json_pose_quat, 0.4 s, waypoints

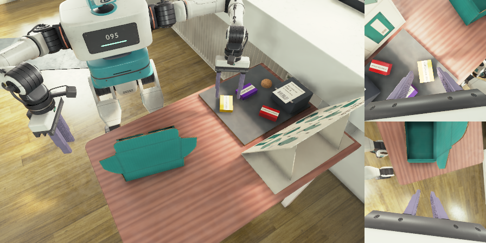R 520 -225 951, 9 0 -100, 97 -22 9, 34. L 396 400 817, 23 -11 -97, -43 -90 0, 79. Base. Camera 1029 -5 1608, -57 18 -80, 33 94 -3
{"right": {"position": [0.520, -0.225, 0.951], "rotation": [0.029, 0.780, 0.624, 0.036], "gripper": 0.034}, "left": {"position": [0.396, 0.400, 0.817], "rotation": [0.028, 0.967, -0.218, 0.127], "gripper": 0.079}, "base": [0.000, 0.000, 0.000]}

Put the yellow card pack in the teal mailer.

{"left": {"position": [0.399, 0.401, 0.771], "rotation": [0.029, 0.967, -0.218, 0.127], "gripper": 0.076}}
